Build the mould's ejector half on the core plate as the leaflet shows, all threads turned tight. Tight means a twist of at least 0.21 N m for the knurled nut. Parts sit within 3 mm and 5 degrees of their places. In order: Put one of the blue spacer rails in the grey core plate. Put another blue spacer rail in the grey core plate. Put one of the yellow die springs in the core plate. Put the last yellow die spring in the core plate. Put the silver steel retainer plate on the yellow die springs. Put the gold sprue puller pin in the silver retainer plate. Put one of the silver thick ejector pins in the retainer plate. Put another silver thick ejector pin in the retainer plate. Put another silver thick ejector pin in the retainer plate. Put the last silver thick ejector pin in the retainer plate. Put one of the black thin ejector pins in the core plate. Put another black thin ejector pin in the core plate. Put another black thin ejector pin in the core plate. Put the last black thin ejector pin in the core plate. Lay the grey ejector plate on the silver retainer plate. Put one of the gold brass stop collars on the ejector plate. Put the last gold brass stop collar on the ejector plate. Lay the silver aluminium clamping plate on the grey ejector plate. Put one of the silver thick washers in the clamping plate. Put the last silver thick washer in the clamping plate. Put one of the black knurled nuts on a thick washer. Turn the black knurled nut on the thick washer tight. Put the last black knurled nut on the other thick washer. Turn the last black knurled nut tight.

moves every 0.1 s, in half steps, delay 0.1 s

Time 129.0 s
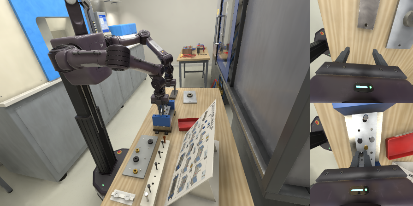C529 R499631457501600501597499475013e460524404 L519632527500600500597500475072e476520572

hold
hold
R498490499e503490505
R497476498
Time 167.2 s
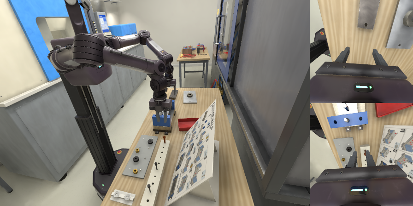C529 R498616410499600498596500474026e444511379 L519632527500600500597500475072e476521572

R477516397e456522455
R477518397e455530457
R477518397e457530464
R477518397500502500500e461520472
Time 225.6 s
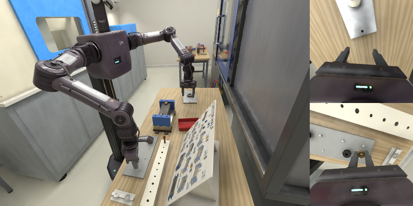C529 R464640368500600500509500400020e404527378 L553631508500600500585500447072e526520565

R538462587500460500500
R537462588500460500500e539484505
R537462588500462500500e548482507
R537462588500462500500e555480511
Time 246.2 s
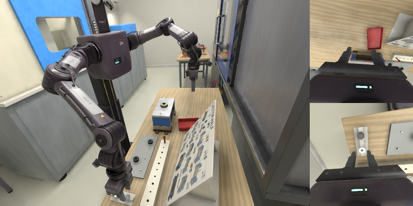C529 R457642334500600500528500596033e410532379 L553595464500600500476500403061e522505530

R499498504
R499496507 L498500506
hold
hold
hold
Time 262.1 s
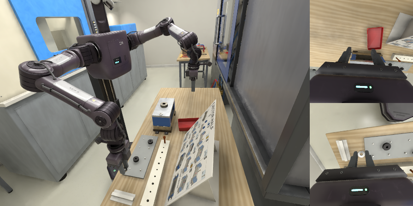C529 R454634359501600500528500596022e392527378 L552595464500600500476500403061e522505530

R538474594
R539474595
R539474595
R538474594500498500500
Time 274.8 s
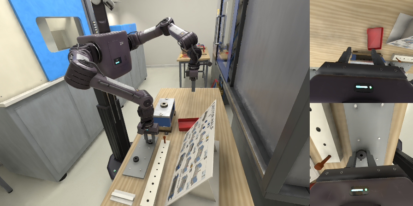C529 R479649409500600500403500525029e428531384 L553595464500600500476500403061e521505530

R498498503
hold
hold
R499498502
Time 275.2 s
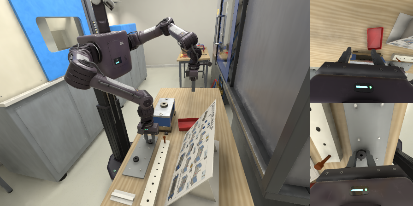C529 R479649409500600500403500525028e428531384 L553595464500600500476500403061e521505530

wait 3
R500484503
R502466507498498499500
R509444517500490500500
R516426531499480502500
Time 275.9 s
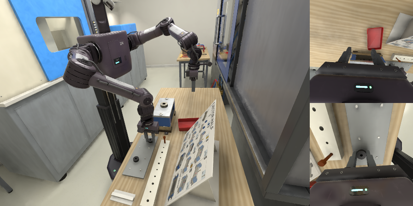C529 R480645410500600500403500524028e427529383 L553595464500600500476500403061e521505530

R526418544499472502500
R533418555500464500500
R537420560500462500500
R537420560500462500500e544456528
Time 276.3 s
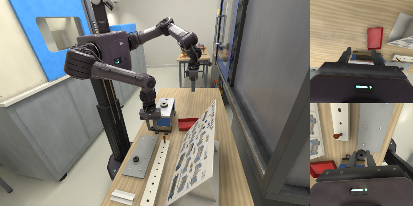C529 R485628418500600500400500503028e431520385 L553595464500600500476500403061e521505530

R535420559502460501500e545450533
R535422556500462500500e541458532
R531432550500466500500e536468531
R528448545500470500500e534472532
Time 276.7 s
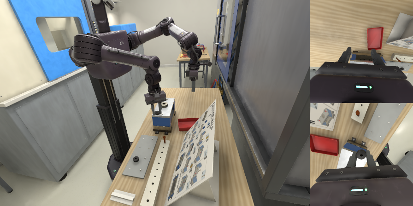C529 R494611431500600500404500474028e440510391 L553595464500600500476500403061e522505530

R518478532500480500500
R508504516500490500500
R501514506500496500500
R499514502
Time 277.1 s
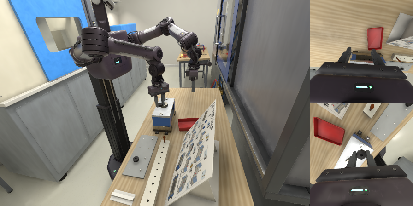C529 R498605438500600500409500458028e445507396 L553595465500600500476500403061e522505530

R497508500
hold
hold
R499498502
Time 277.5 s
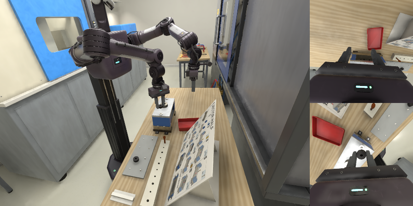C529 R498607438500600500409500458028e445508396 L553595464500600500476500403061e522505530

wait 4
R497498500
R496498499
hold
hold
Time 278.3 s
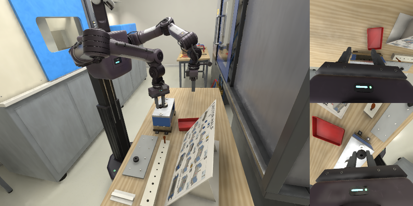C529 R498607438500600500409500458028e445508396 L553595464500600500476500403061e522505530

hold
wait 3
R499512502
R499526502
R497530500
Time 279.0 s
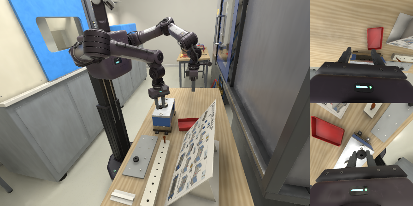C529 R498609438500600500409500458028e446508396 L553595464500600500476500403061e522505530

R497528500501498498500
R498520503
R497512500500500500500
R497508500
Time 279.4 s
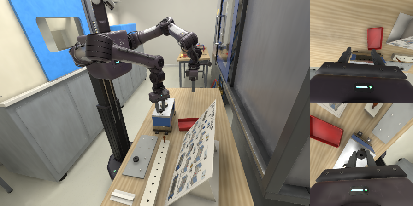C529 R498615438500600501410500457028e447512396 L553595464500600500476500403061e522505530

R498506503
R498506503
R500504503
hold
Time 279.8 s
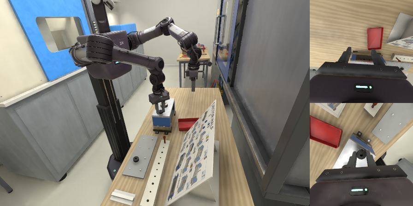C529 R498617438500600500409500458028e447513396 L553595464500600500476500403061e522505530

hold
R500502503500548500500
R499502502500594500500
R499502502500610500500
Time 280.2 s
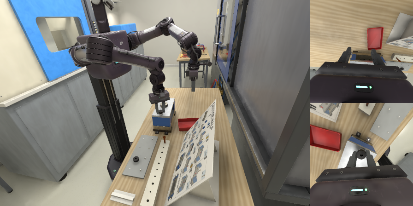C529 R498617438500600500402500481028e447514396 L553595464500600500476500403061e522505530

R499502502500612500500
R499502502500612500500
R499502502500612500500e503508502
R499502502500612500500e505496504
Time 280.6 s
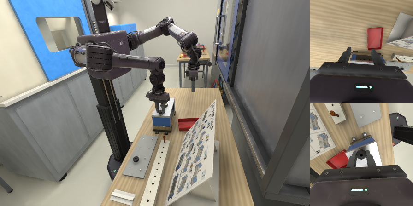C529 R498617438500600500421500561028e446520394 L553595464500600500476500403061e522505530

R499502502500612500500e503502502
R499502502498612499500e505502504
R499502502498610499500
R499502502500610500500e506500505
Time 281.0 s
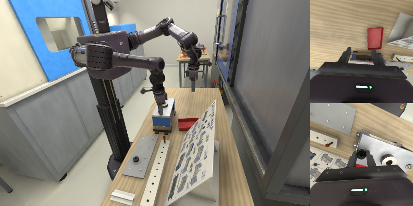C529 R498617437500600500494500600028e446519394 L553595464500600500476500403061e522505530

R499502502500612500500
R499502502498612499500e505502504
R499502502498612499500e505498504
R499502502500612500500e506494505
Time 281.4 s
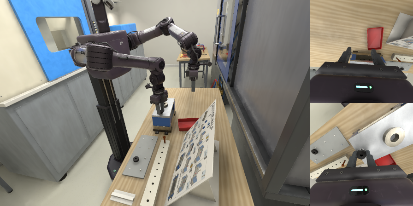C529 R498617437500600499571500571028e446520394 L553595464500600500476500403061e522505530

R499502502500612500500e505502504
R498502503500610500500e505502504
R498502503500610500500e505502504
R498502503500610500500e505506504
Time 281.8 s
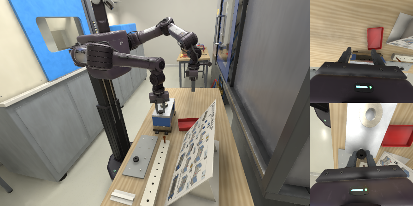C529 R498617437500600499600500503028e446519394 L553595464500600500476500403061e522505530

R498502503500612500500e505502504
R498502503500612500500
R499502502500610500500e507500508
R500502503500610500500
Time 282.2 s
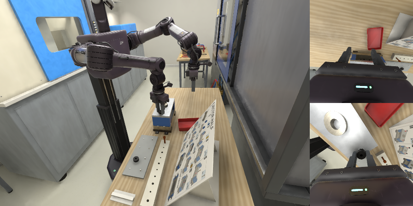C529 R498617437499600500560500420028e446520394 L553595464500600500476500403061e522505530

R500502503500610500500e503510502
R500502503500612500500e506500505
R500502503500604500500
R499502502500564500500
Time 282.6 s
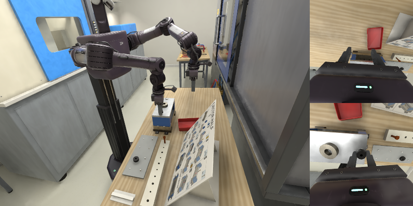C529 R498617437499600500480500402028e446519394 L553595464500600500476500403061e521505530

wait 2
R499502502500500500500
hold
R499498502
hold
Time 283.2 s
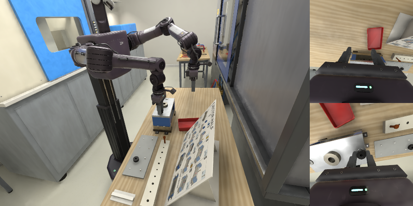C529 R498617438499600501462500407028e446521394 L553595464500600500476500403061e522505530

hold
hold
R499498502500500500510
R499498502500500500509
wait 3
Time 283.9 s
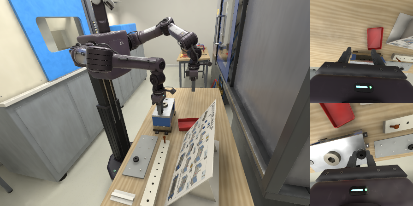C529 R498617438499600501462500407028e445521393 L553595464500600500476500403061e522505530

hold
R497500500500496500500
R497500500500462500500
R499502502500416500500
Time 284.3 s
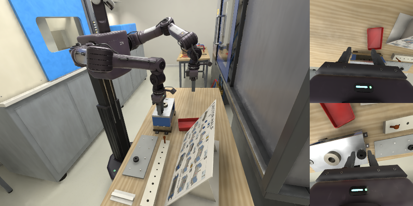C529 R498617438499600501464500407037e445521393 L553595464500600500476500403061e522505530

R498502503500394500500e513478513
R498500503500390500500
R499498502498390499500
R497498500498390499500e510474513
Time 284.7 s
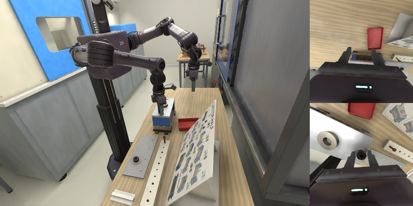C529 R498617438499600500535501406037e447517395 L553595464500600500476500403061e522505530

R497498500500390500500
R499498502500388500500
R496500502500388500500e510474516
R498500503500390500500
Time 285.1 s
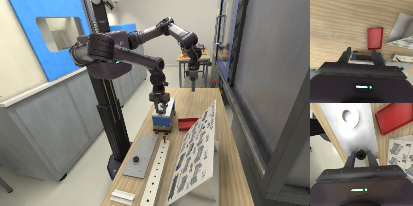C529 R498617438500600499594500465037e448511397 L553595464500600500476500403061e522505530

R499498502500390500500
R499498502500390500500e509470520
R499498502500390500500e506484512
R497498500500390500500
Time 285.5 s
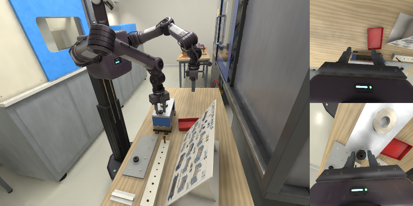C529 R498618438500600499588500548037e450504401 L553595464500600500476500403061e522505530

R497498500500390500500e501506498
R499498502500390500500
R497500500502388501500e503502502
R499498502500388500500e501506498
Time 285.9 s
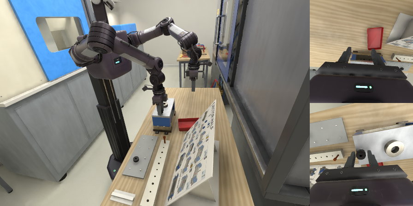C529 R498617438500600500523500597037e450503401 L553595464500600500476500403061e522505530

R497500500500390500500e503506500
R497500500500390500500e503506500
R499498502500390500500
R499498502500390500500e503504502
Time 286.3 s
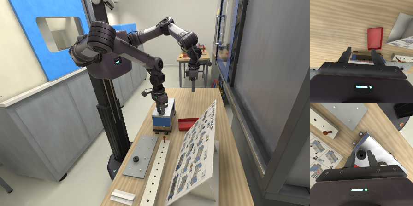C529 R498618438500600500441500581037e450504401 L553595464500600500476500403061e522505530

R498498503500388500500e501508498
R496500502500388500500e501506498
R497498500500390500500
R497498500500394500500
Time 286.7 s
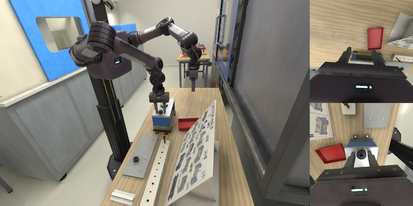C529 R498617438500600500400500509037e450504401 L553595464500600500476500403061e522505530

R499498502500428500500
R499498502500472500500
hold
R497498500500500500500
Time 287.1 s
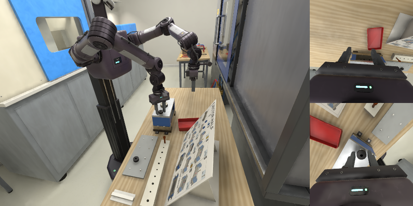C529 R498617438500600500410500457037e450501403 L553595465500600500476500403061e522505530

R497500500500500500486
hold
R499498502
hold
hold
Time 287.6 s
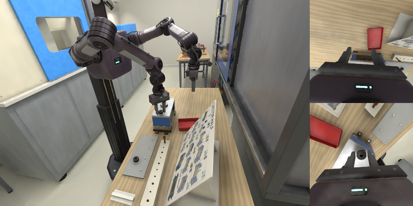C529 R498618438500600500410500456037e450501403 L553595464500600500476500403061e522505530

hold
R499498502500504500500
R499498502500538500494
R499500502500580500500
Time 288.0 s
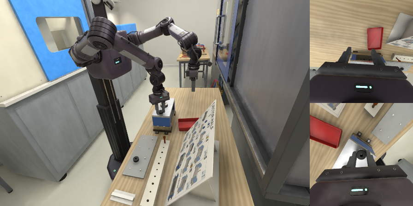C529 R498617438500600500410500457029e450501403 L553595464500600500476500403061e522505530

R499500502500602500500
R499500502500608500500
R499500502500610500500
R499500502500608500500
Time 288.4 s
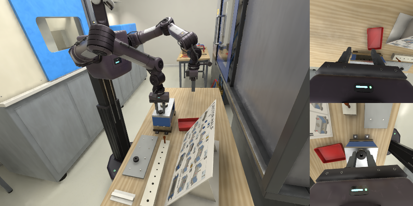C529 R498617438500600500404500527029e449507399 L553595464500600500476500403061e522505530

R499500502500608500500e497526490
R499500502500610500500
R499500502500610500500
R499500502500608500500
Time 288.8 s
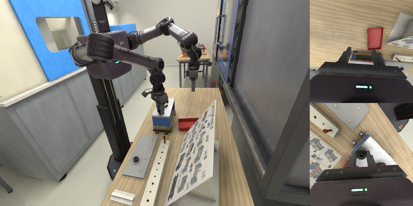C529 R498618438500600500455500590029e448513396 L553595464500600500476500403061e522505530

R499500502500608500500e500522497
R498500503500608500500
R498500503500608500500
R498500503500608500500e500516497
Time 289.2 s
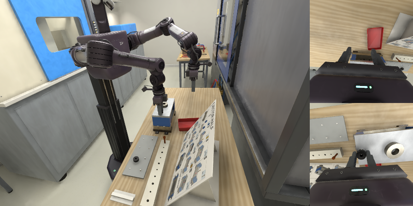C529 R498618437500600500536500593029e446518394 L553595464500600500476500403061e522505530

R498500503500608500500e505502504
R498500503500610500500
R498500503500610500500e505500504
R498500503500608500500
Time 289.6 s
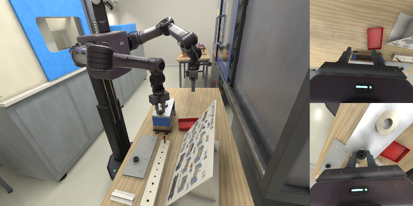C529 R498618437500600500594500535029e446521394 L553595464500600500476500403061e522505530

R499500504500608500500e505504504
R499500504500608500500e505498504
R500500503500608500500
R500500503500608500500e505502504
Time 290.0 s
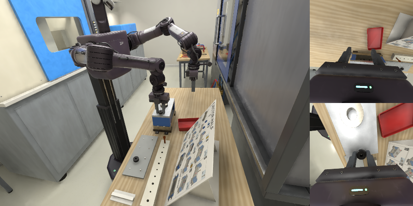C529 R498618437500600500589500454029e446520394 L553595464500600500476500403061e522505530

R500500503500608500500e506498505
R500500503500608500500e505496504
R500500503500610500500e505498504
R500500503500606500500
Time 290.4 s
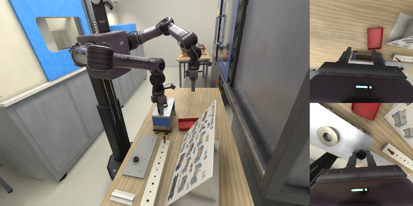C529 R498618437500600500526500403029e446520394 L553595464500600500476500403061e522505530

R500500503500572500500
hold
hold
R500500503500500500500
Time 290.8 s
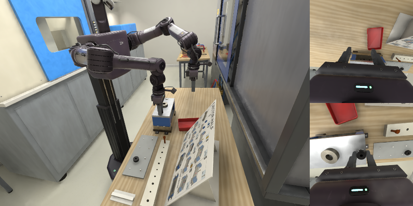C529 R498618437499600500474500403029e446522394 L553595464500600500476500403061e522505530

hold
R499498502
hold
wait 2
R499498502500500500500
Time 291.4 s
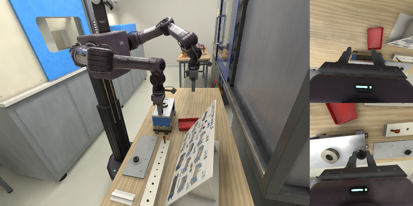C529 R498618437499600500474500404029e446522394 L553595464500600500476500403061e522505530

hold
hold
hold
hold
R499498502500500500510
R499498502500500500508
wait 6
R496500502500478500500
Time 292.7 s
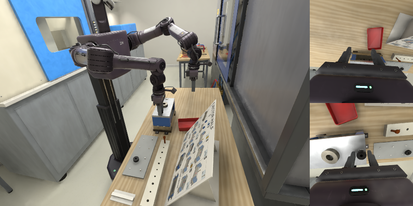C529 R498618437499600500473500404037e446522394 L553595464500600500476500403061e522505530

R498500503498436499500
R499500502501404498500e508480509
R499498502500392500500
R499498502500392500500
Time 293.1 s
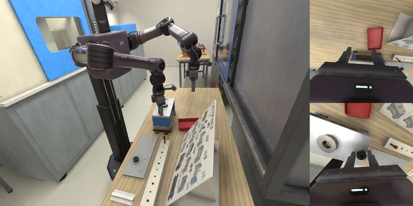C529 R498618437500600500526500404037e446519394 L553595464500600500476500403061e522505530

R499498502500392500500
R497498500500392500500e510472513
R497498500500392500500
R499498502500390500500
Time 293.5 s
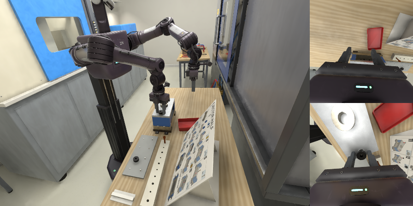C529 R498618438500600500589500455037e447514396 L553595464500600500476500403061e522505530

R497500500500392500500e510474516
R497500500500392500500
R499498502500392500500
R499498502500392500500
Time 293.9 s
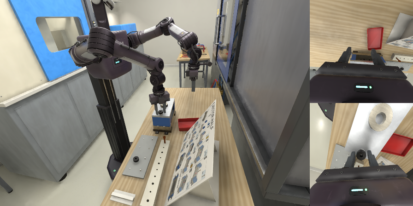C529 R498618438500600500593501536037e449508399 L553595464500600500476500403061e522505530

R499498502500392500500
R497498500501392498500e504492508
R497498500501392498500e500508497
R497498500500392500500
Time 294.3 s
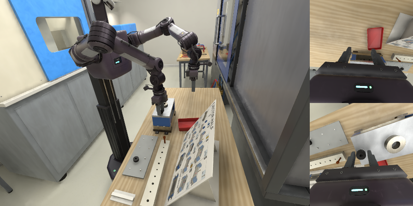C529 R498618438500600500536500593037e450504401 L553595465500600500476500403061e522505530

R497498500500392500500e505504504
R498498503500390500500e503508500
R498500503500392500500e503506500
R499498502500392500500e503500502
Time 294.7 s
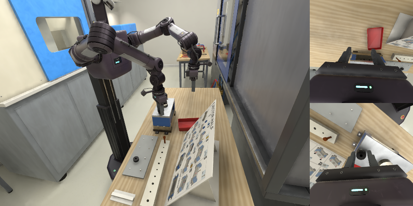C529 R498618438500600500455500589037e450504401 L553595464500600500476500403061e522505530

R497498500500392500500e505500507
R499498502500392500500e503502502
R499500502500392500500e505502504
R497500500500392500500e501508498
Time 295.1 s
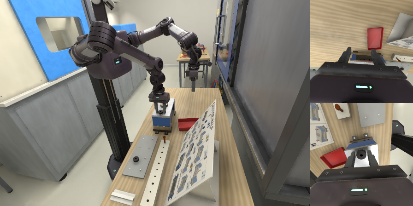C529 R498618438500600500404500527037e450504401 L553595464500600500476500403061e522505530

R497498500500392500500
R497498500500412500500
R499498502500456500500
hold
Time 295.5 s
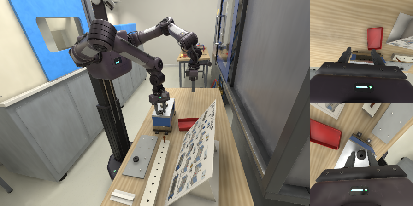C529 R498618438500600500409500458037e450502402 L553595464500600500476500403061e522505530

hold
R497498500500500500500
hold
hold
R499500502500500500486
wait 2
